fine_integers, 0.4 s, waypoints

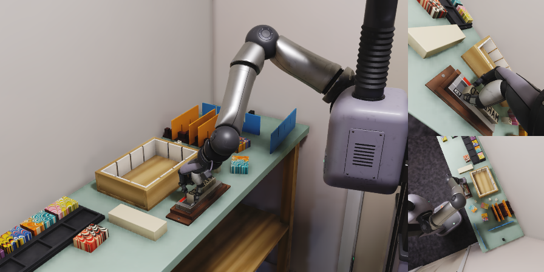R 455 35 45, -1 -2 -100, 97 -26 0, 10, tips 14 22 105, 14 52 106, 6 37 53, -9 36 47. Base. Camera 86 1042 734, 28 -85 -44, -95 -31 -1
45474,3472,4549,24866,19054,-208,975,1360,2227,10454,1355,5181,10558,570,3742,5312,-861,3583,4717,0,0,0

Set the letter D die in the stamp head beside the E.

45472,3469,4555,24865,19052,-207,941,1316,2123,10456,1343,5200,10567,564,3644,5435,-858,3546,4790,0,2,6
